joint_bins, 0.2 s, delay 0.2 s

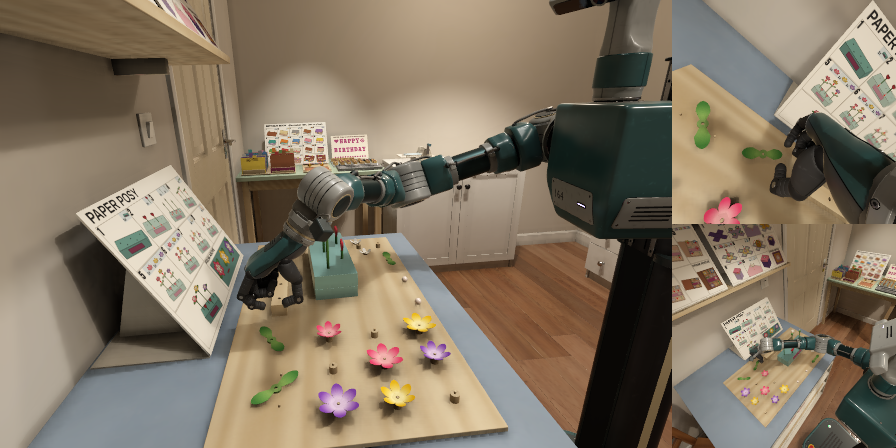R joints 71 2 -70 70 37 -77 51, 647 148 63, -1 0 -100, 98 20 -1, 16, tips 17 24 107, 17 66 108, 6 43 74, -10 40 66, -21 39 59. Torso joints 616. Base. Camera 490 691 404, 7 -94 -32, -100 -7 -3

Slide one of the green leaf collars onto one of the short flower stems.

126 126 126 125 123 131 131 31 128 127 128 128 128 127 127 128 128 128 127 128 129 128 128 128 128 128 128
